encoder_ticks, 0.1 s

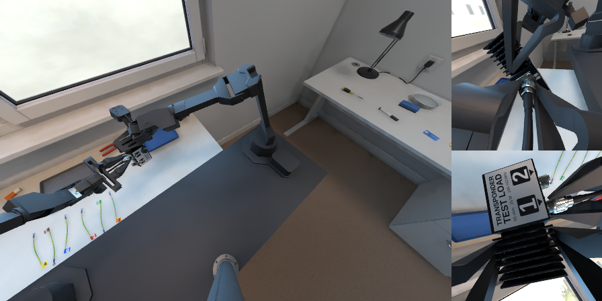R joints 65 21 83 -26 42 65, 353 25 247, 51 40 -76, -32 91 26, 60. L joints 47 7 133 141 40 0, 321 73 226, 31 -91 -27, -90 -19 -40, 19. Camera -154 -44 752, 41 -34 -85, -64 -77 0
2791,2291,2995,1749,2520,2792,60,2580,2128,3559,3652,2498,2051,19

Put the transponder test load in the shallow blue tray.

2792,2291,2995,1749,2520,2792,50,2578,2128,3559,3651,2500,1782,9
